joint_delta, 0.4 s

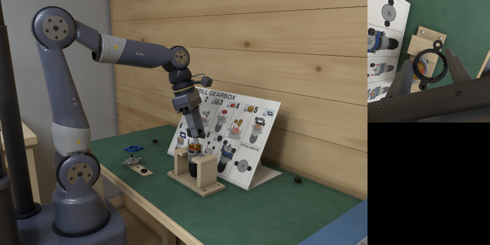R joints 10 2 98 -14 68 -131, 403 -110 197, 18 -26 -95, -82 -57 0, 51. Torso joints 378. Base. Camera -193 -830 492, 58 77 -28, 80 -60 -1

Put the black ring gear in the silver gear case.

R435545501488468575490
